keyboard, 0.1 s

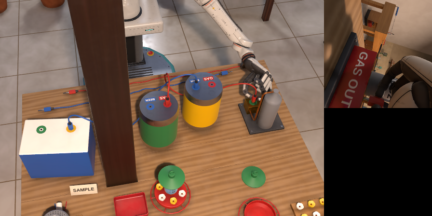R 443 1463 1170, -35 32 -88, 91 -12 -41, 5, tips 25 48 155, 28 84 156, 9 65 89, -14 62 79, -31 60 72. Base. Camera 1563, 1 79 61, 100 -1 0

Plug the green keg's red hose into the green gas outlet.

> r1 z2 thumb 0 -2 -1
